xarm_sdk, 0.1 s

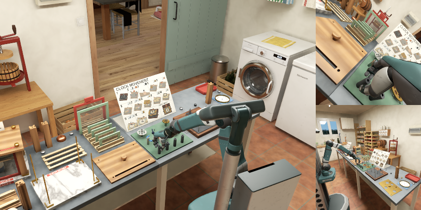R 548 159 59, 0 0 -100, 96 28 0, 28, tips 15 25 125, 21 69 126, 4 68 125. Base. Camera -659 747 1186, 77 -36 -53, -41 -91 3
arm.set_servo_cartesian([548.3, 159.4, 58.9, -179.9, 0.1, 106.5])
arm.set_gripper_position(247)
arm.move_thumb(15.2, 25.5, 124.5)
arm.move_index(21.1, 68.7, 125.5)
arm.move_middle(4.2, 68.1, 125.5)
base.move(0.0, 0.0, 0.0)

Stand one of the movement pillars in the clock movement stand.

arm.set_servo_cartesian([547.9, 159.7, 58.8, -180.0, 0.1, 106.5])
arm.set_gripper_position(231)
arm.move_thumb(15.2, 28.0, 124.5)
arm.move_index(21.1, 65.7, 125.6)
arm.move_middle(4.1, 65.6, 125.5)
